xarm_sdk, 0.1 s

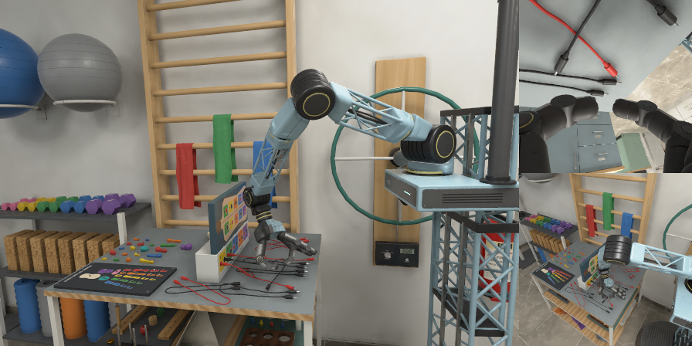R 589 93 881, -33 35 -88, -93 -30 23, 16, tips 0 -20 158, 30 124 158, 0 18 160, -30 125 157. Camera 542 1211 1394, 10 -98 -15, -99 -10 -4
arm.set_servo_cartesian([588.7, 93.3, 881.5, 165.5, 25.3, -78.4])
arm.set_gripper_position(87)
arm.move_thumb(0.0, -20.5, 157.9)
arm.move_index(30.3, 123.9, 157.8)
arm.move_middle(0.0, 18.4, 160.1)
arm.move_ring(-30.3, 124.7, 156.6)

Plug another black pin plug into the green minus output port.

arm.set_servo_cartesian([579.1, 114.0, 877.2, 167.6, 24.7, -60.0])
arm.set_gripper_position(88)
arm.move_thumb(0.0, -20.4, 157.9)
arm.move_index(30.3, 124.8, 157.2)
arm.move_middle(0.0, 18.7, 160.3)
